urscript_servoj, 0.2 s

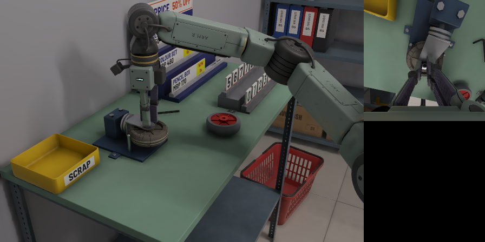R joints 68 107 -77 79 -75 105 23, 729 -247 98, 0 0 -100, -13 -99 0, 10. Torso joints 572. Base. Camera 563 601 559, 8 -87 -48, -100 -9 0
servoj([1.1835, 1.8596, -1.3442, 1.3790, -1.3172, 1.8408, 0.3965])
rq_move(234)
set_torso([0.572])
set_base([0.000, 0.000, 0.0000])

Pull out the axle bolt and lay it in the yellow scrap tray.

servoj([1.1818, 1.8676, -1.3515, 1.3712, -1.3107, 1.8394, -0.0719])
rq_move(250)
set_torso([0.573])
